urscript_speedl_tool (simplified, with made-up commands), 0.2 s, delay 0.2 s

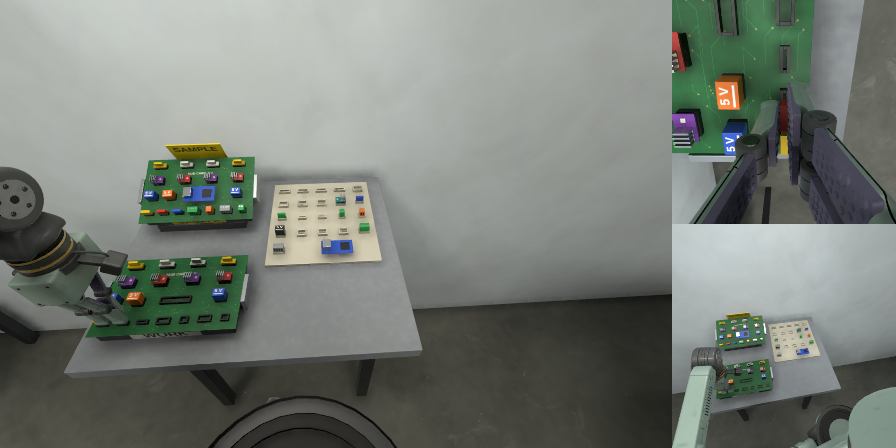R -366 455 239, 1 100 0, 7 0 -100, 4. Base. Camera 528, 0 72 69, 100 0 0

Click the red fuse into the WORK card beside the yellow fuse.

speedl(in_tool([0.004, -0.003, 0.018, 0.00, -0.04, 0.00]), a=5)
rq_move(255)
set_base([0.000, 0.000, 0.00])
